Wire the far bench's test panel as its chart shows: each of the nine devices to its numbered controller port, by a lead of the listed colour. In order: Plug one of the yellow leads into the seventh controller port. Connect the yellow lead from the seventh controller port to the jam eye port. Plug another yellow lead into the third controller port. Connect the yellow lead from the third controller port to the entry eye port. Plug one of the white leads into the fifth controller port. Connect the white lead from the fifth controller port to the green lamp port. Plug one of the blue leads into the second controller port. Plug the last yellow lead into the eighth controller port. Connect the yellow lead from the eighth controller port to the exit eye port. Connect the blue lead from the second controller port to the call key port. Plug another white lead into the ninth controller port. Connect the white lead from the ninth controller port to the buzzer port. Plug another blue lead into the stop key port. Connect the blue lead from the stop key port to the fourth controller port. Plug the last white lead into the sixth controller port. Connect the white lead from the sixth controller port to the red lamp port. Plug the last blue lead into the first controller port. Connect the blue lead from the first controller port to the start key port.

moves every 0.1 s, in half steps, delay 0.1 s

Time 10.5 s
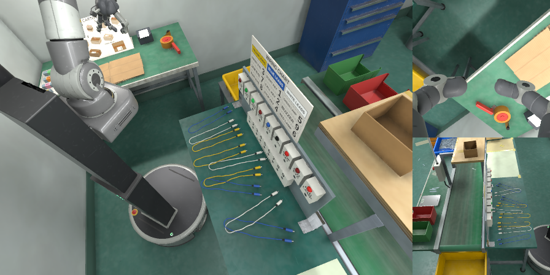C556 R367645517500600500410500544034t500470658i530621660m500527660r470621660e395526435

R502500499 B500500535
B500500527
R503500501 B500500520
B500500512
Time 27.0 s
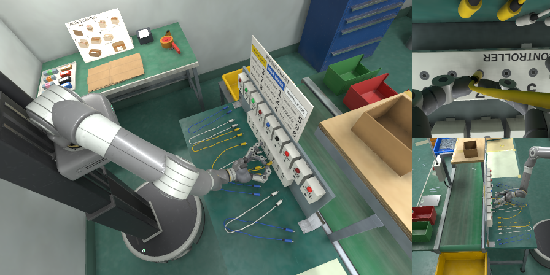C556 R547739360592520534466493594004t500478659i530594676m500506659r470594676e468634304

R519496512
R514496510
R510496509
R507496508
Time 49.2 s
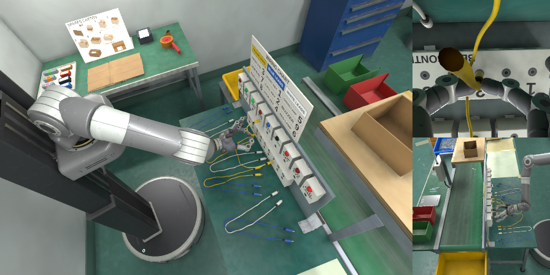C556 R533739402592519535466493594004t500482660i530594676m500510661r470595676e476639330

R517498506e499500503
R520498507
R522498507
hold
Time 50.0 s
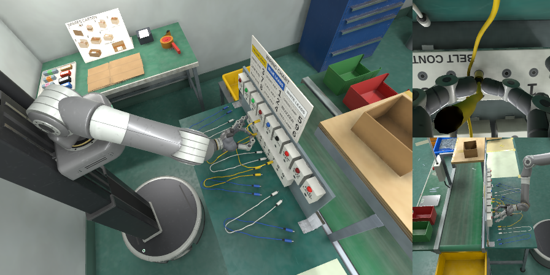C556 R534739402592519535466493594004t500482659i530594676m500510661r470595676e475639330

R501498497
hold
hold
R504500500m500470477
Rt500515490i500508496m500478484r500508496
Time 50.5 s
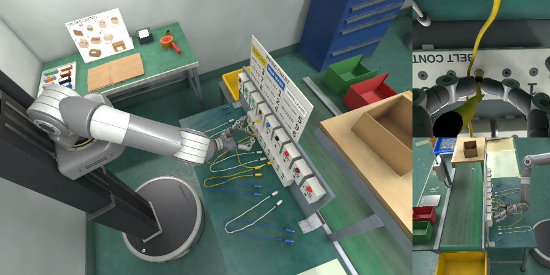C556 R534739402592519535466493594004t500483660i530594676m500510662r470595676e475639330

R504498500t500505496i500520489m500494494r500517491
R502494499499500503500t500498499i500520488m500506498r500522487
R497488497495500515500t500497499i500516490m500509499r500520487
R488486496490500525500t500496499i500515489m500509499r500515489
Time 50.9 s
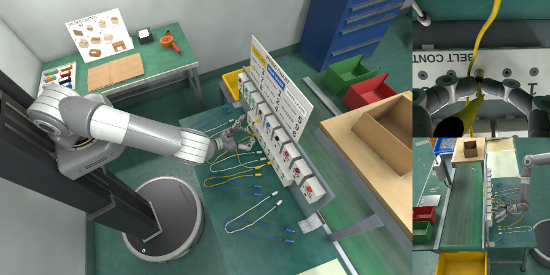C556 R534738402592520535466493594005t500483659i530610668m500511660r470609669e476638330

R489492498493500520500m500505500r500509492
Rt500499500m500501500
R501500502499500503500r500503497
Rr500503497
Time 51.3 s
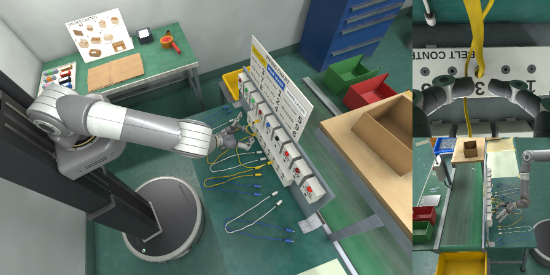C556 R533736402588532534466493594016t500479658i530624658m500519660r470621660e479628330

R498500501r500503497
Ri500495504r500502498
R499500498i500486511r500494505
Ri500485512r500488509
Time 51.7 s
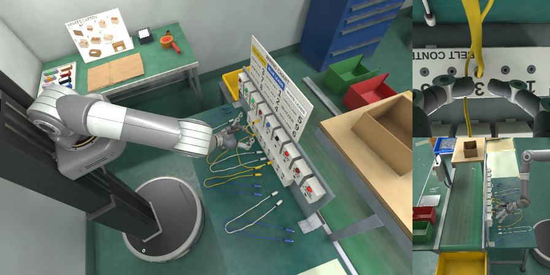C556 R533736402588533534466493594015t500479658i530624658m500518660r470619662e479628330

Ri500484511r500489508
Ri500484510r500490507
Ri500490506r500493504
Ri500491505r500494503
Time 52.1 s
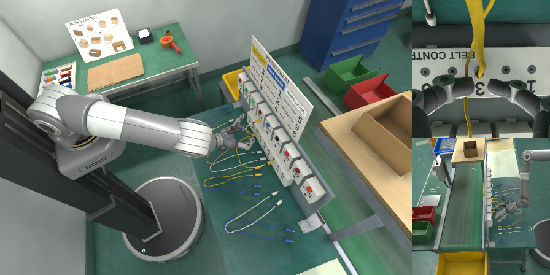C556 R533736401588533534466493594015t500479658i530607670m500518660r470609670e479628330

R500500500i500494503
Rr500494503
Ri500497501r500492503
Ri500497501r500492503
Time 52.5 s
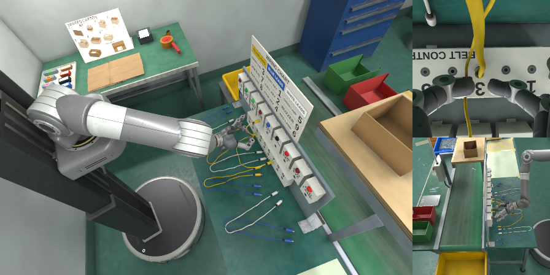C556 R533736401588533534466493594015t500479658i530596677m500518660r470601674e479628330

Ri500497501r500494502
Ri500496501r500496501
R497500499
R485496495497504508500r500498501
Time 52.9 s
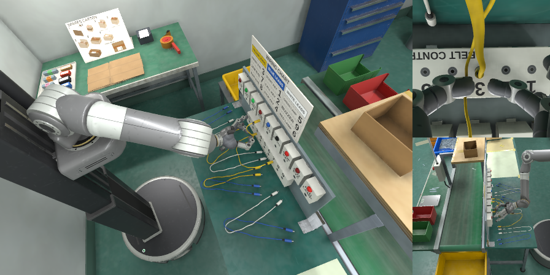C556 R533737401588533534466493594015t500479658i530591678m500518660r470591677e479628330

R468494489493506515500
R453488484489508521500e505460485
R441484480486510525500
R431480475487512526500
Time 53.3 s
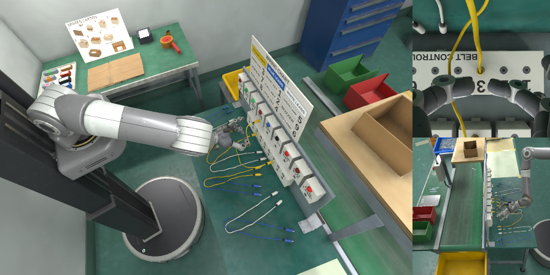C556 R524735398585546527472495596015t500480658i530590678m500518660r470591678e480622328

R428478474488512526500
R428476474487510522500e501456485
R430474473488508519500e498464484
R430472473490508519500e499460487
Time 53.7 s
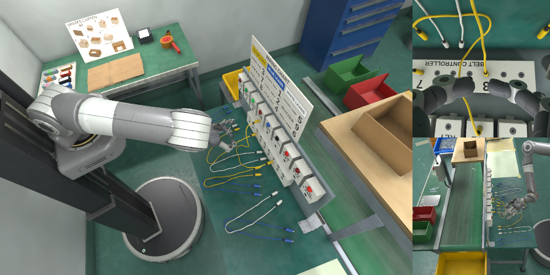C556 R508730392576563516479500598015t500480658i530590678m500518660r470590678e480611325

R430474473490508519500
R440476478491508516500e499468496
R452480482492506514500e496482495
R472490489e499490496
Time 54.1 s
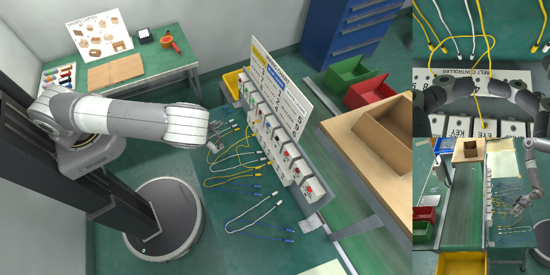C556 R493725387568573508484504599015t500480658i530590678m500518660r470590678e480603323

hold
R500500500
hold
R500498500t500496500i500527485m500504500r500527485
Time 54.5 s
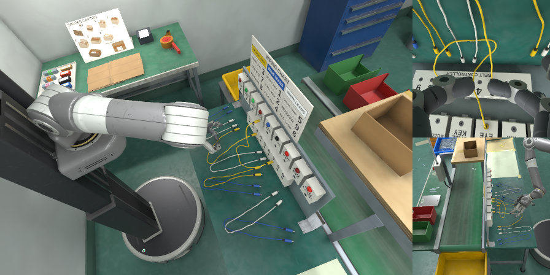C556 R491724386567574507485505599015t500480658i530590678m500518660r470590678e480601322

R497486508502496499500t500491500i500534479m500509500r500533480
R495476521504490499500i500529481r500529481
R502482538508480499500i500514489
R510492554512472498500r500506495e499484496
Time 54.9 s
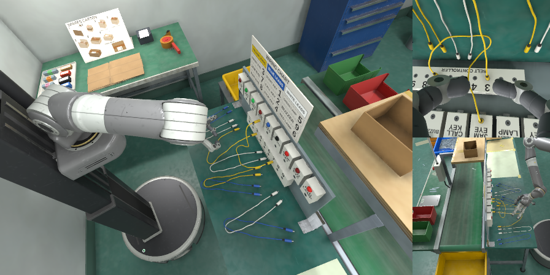C556 R491721389567574512479503598030t500472658i530621660m500526660r470621660e480599323

R514498561514468497500i500502498e499488498
R518504564516466498500r500501499e499494503
R522520569516468498500e503510507
R527540567515470499500e506528515
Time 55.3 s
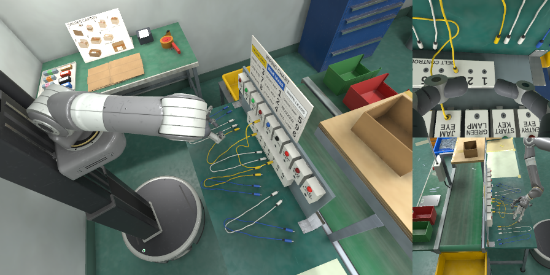C556 R494721404563570535457494590033t500471658i530624657m500527660r470625657e480596324

R533562560510478498500e508550522
R537576548506486500500
R535580536e504570526
R532576528
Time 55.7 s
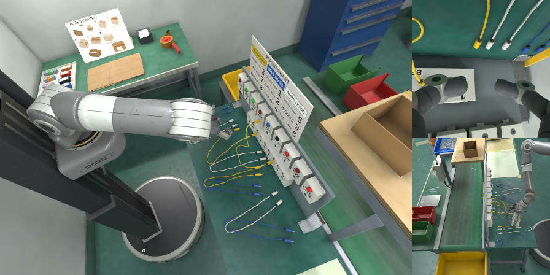C556 R501735416558567548445489582033t500470658i530624657m500527660r470625657e482606330

R525562521
R518544514
R509524507
hold
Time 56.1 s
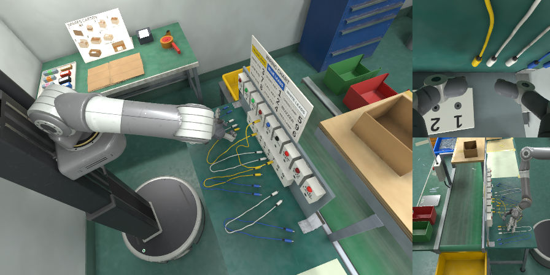C556 R506747421557566548444488582033t500470658i530624657m500527660r470625657e482618335

hold
hold
hold
R520524514t500506500m500495500e498520511
R538546526500498500500e496540529
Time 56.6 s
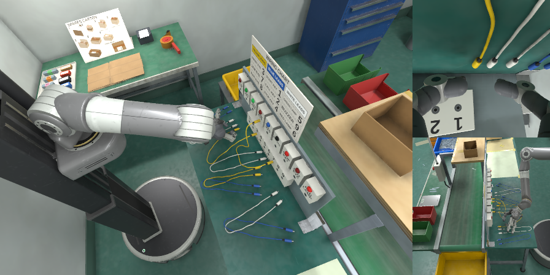C556 R507748421557567548444488582033t500471658i530624657m500527660r470625657e482619336

R535548525m500495500e495538527
R523538515t500503500m500495500
R509524507t500502500m500495500
R505512502t500503500m500495500
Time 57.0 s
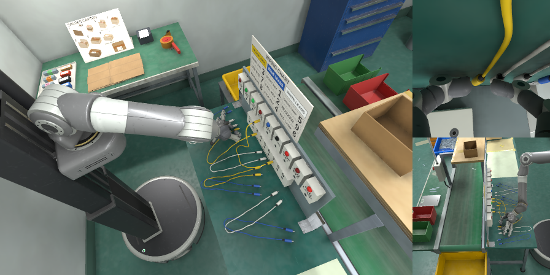C556 R514758426557567549444488582021t500476658i530624657m500521660r470625657e481627341

Rt500503500m500495500
R500506500t500503500m500495500
Rt500503500i500499501m500495500
R497506503t500504500m500495500
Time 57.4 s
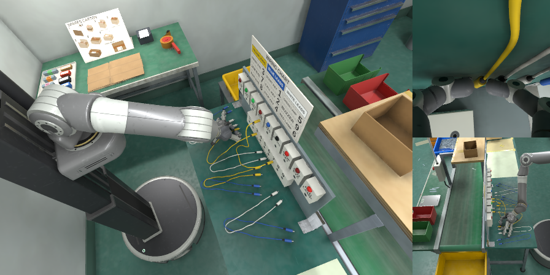C556 R514758426557566549444488582013t500479658i530626656m500515660r470625657e480628342

Rm500495500
R496504501t500504500m500495500
R496496501t500499500m500499500
R496488500t500503499i500497503m500495497r500498502
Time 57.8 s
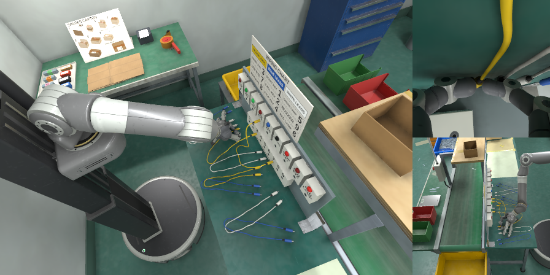C556 R514758426556567549444488582006t500482658i530625656m500511661r470625657e480628342

R491476493t500504498i500495504m500494496r500495504
R482468486i500494505m500493496r500493506
R472464476t500505498i500493506r500492506e503474473
R465464475i500494505m500492496r500492506e501474463
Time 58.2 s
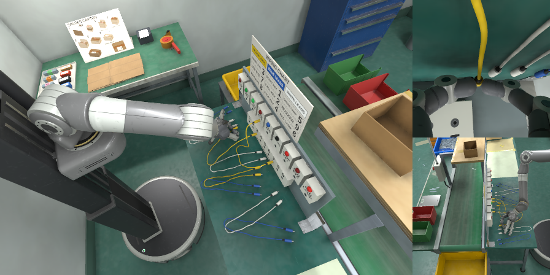C556 R511753424557567549444488582005t500482658i530620660m500510660r470620661e481623340

R477476485t500506497i500492506m500491496r500492506
Rt500507496i500492506m500490495r500493505
Rt500508496i500493505m500490495r500493504
Ri500493505m500489494r500493504
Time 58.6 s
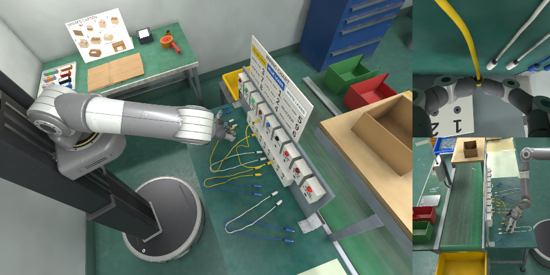C556 R507749421557567548444488582005t500482659i530612667m500510660r470611668e481620336

R499500498t500509495m500488493r500493504
R499496496i500495503m500487493r500494504
R493478492t500510494i500496502r500493504
R485454489i500496502m500486492r500493503
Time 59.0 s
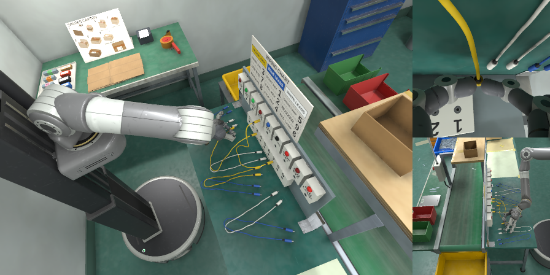C556 R507749421557567549444488582005t500482659i530606671m500510660r470604672e481620335

R475434490i500495502r500494503e503446484
R471422498499504498500t500511494i500495502m500485491e502442489
R475422524497510499500t500512493i500495502m500484490e505452513
R478428555497514497500m500483490r500501500
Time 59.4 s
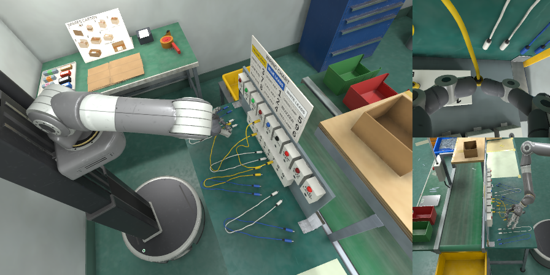C556 R501733419558567547446489583005t500482659i530599674m500510660r470596676e482608332

R482440575497516497500i500501500m500482489r500502499
R487446584497518497500t500513492i500502499r500504498
R498450586499518496500i500504498m500481488r500504498e502500572
R510450582499516496500t500514491r500504498e498498567
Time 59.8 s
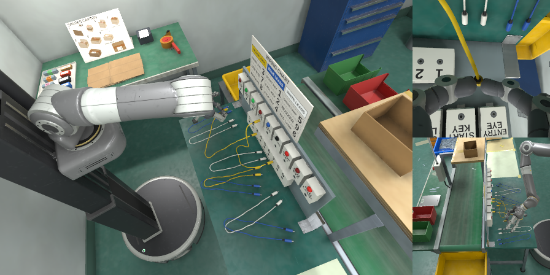C556 R498719436564566538456492589004t500482659i530599674m500509660r470599675e483602345

R529458566497512499500m500480487e496486553
R546466549t500515490i500498501r500499500e496478534
R546476530t500512492i500494503m500484490r500495502e496480519
R534484517r500494503e499488503
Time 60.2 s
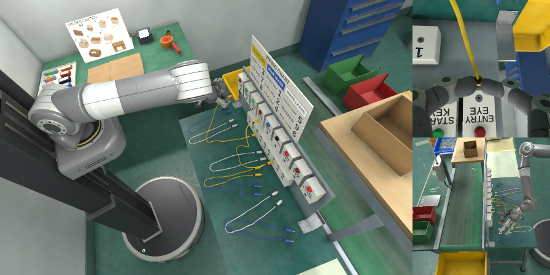C556 R504712448568566532462493592004t500482659i530601673m500509660r470601673e482599356

R517492511i500494503m500485491r500494503e499496503
Rt500510493m500487492
Ri500498501r500498501
hold
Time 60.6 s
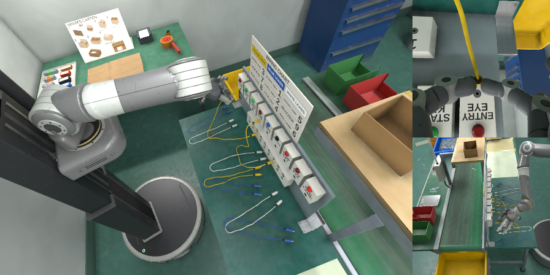C556 R509710450568566533462493592004t500482659i530594676m500509660r470594677e482597357

R502498499502500499500
R512488504501500497500
R522478509501500497500
R522482509
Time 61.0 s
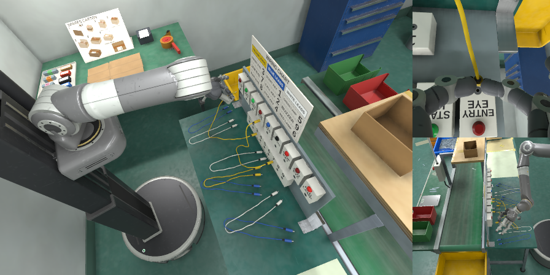C556 R511708451568565533462493592004t500482659i530594677m500509660r470594677e482597357

R519492506
R515496505
R510498505
R508500503e501506497
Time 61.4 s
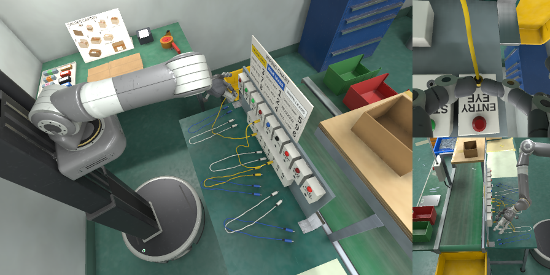C556 R515706452568565533462493592004t500482659i530594677m500509660r470594677e482594358

R509500501501502497500
R506502500505502485500
R503502501509502473500t500511493m500486492r500501500
R501502502512504470500t500513492m500483490e503566507
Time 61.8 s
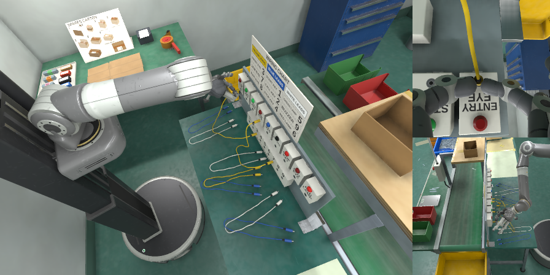C556 R516706453572561534463493592005t500482659i530594677m500510660r470594677e482597358

R501502502514506469500t500515491m500480488
R501502502513506467500t500516489m500477485
R501502502511506466500t500518488m500475483
R501502502511504468500t500519487m500473480e490578508
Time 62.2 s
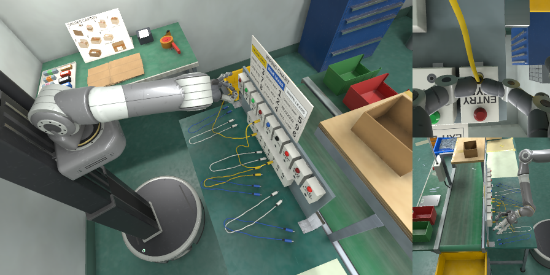C556 R516706453586537535465493593004t500482659i530594677m500510661r470595677e482612360

R503502501512504470500
R507502502507504480500m500472480
R510500505
R515498505
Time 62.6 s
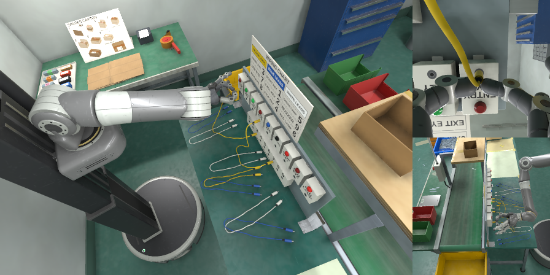C556 R516706453592519535466493594005t500482659i530594677m500510661r470595677e480626362

R517500504
R521500505
R524498506
hold
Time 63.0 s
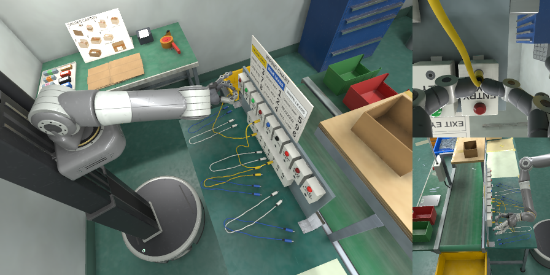C556 R517706454592519535466493594005t500482658i530594677m500510661r470595677e480626362

hold
R509500501
R504500499
R499500498
R497500497
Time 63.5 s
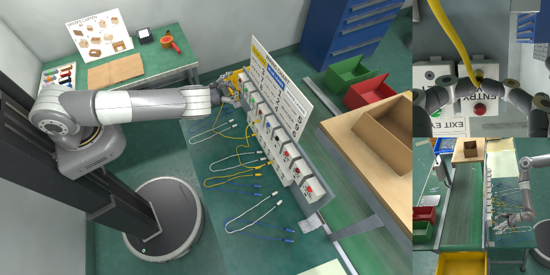C556 R518706454592519535466493594005t500482658i530594677m500510661r470595677e480625362

hold
hold
R500500500t500514491m500478485
R503500501t500505497m500492495
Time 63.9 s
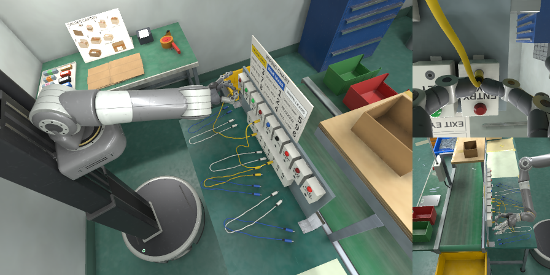C556 R518706454592519535466493594004t500483659i530594677m500510661r470595677e480625362

R503498501t500499500m500501500
R500496500499500503500t500498500m500502500
R492494497495498515500t500496500m500504500
R483492494489498528500t500495500m500505500
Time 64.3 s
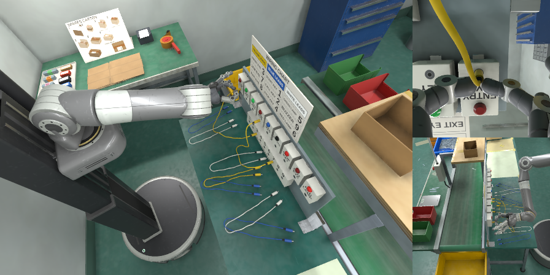C556 R517706454591521535466493594006t500482659i530594677m500511661r470595677e480625362

R470486490487500535500t500489500i500515492m500513500r500514492e511434479
R461486487487500535500t500489500i500520489m500515499r500521488e509436478
R451488482493500526500t500492500i500524485m500512499r500522486e505460479
R441492475496500517500t500497499i500516489r500515490e503484475
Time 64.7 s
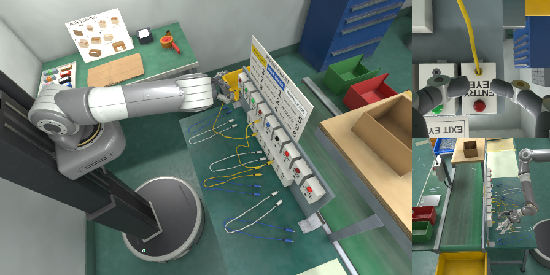C556 R510703451583545533467493594029t500472659i530609669m500524660r470610668e482611358

R428494467499500513500i500511491m500502500e503498473
R420496458499500515500i500506494r500508493e502500467
R428498440499498515500i500504496e501492457
R447502422499498513500e501480442
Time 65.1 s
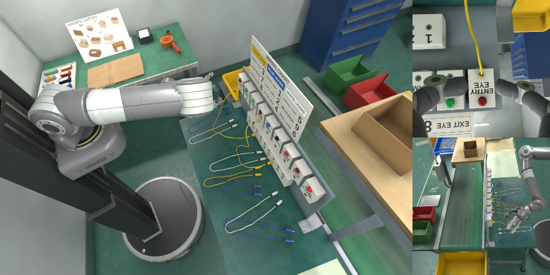C556 R493702443577555533467490594034t500470657i530622659m500528660r470622660e483609352

R478512408499496509500i500502499e498472428
R507518401498494505500e494462417
R526520400498494505500e488454412
R533522400500494504500
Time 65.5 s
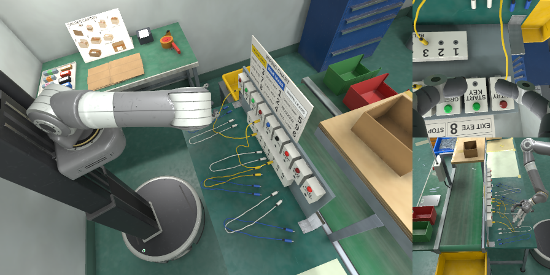C556 R490705422572560535464489593034t500470658i530625656m500528660r470624657e482602336

R532522403499492503500
R532520403499492503500e476454430
R533520402498492505500e471456428
R533520400498492505500
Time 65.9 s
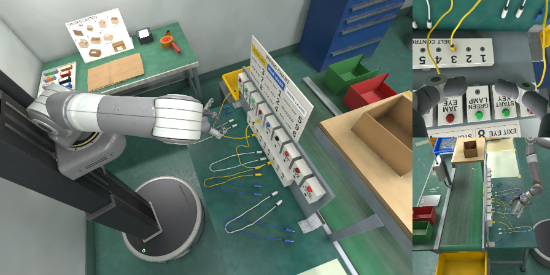C556 R497710400568562538459489591034t500470658i530625657m500528660r470624657e478592319

R533520402499494503500
R533520402499494503500e468470444
R532522403498492505500e466474444
R533522402498492505500e465482447
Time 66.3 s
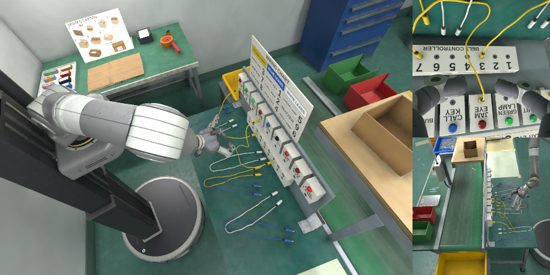C556 R505715378565564541455489588034t500470658i530625657m500528660r470624657e471584306

R534524404499492503500
R534530410499494503500
R533544434499494503500
R533560462499496503500
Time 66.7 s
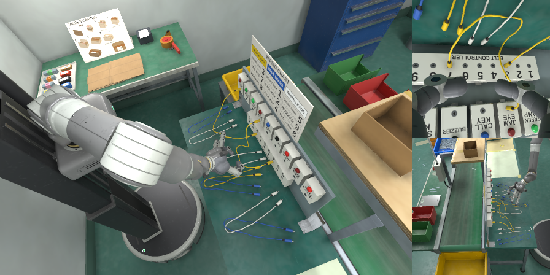C556 R511720360561566544450489586034t500470658i530625657m500528660r470624657e464582294

R525558488
R515544505e512542504
R507522506e504526500
Re503504503
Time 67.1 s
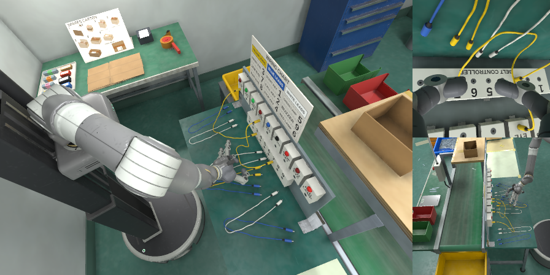C556 R517732356560566545449488585034t500470658i530625657m500528660r470624657e466593293

R500500500
R501500502
hold
hold
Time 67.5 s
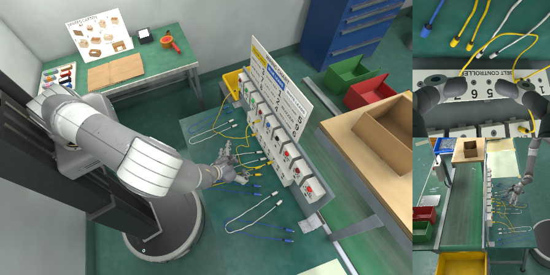C556 R517733356560566545449489585034t500470658i530625657m500528660r470624657e466594293

R511504513
R524510525
R535516536500502500500
R540518543500504500500
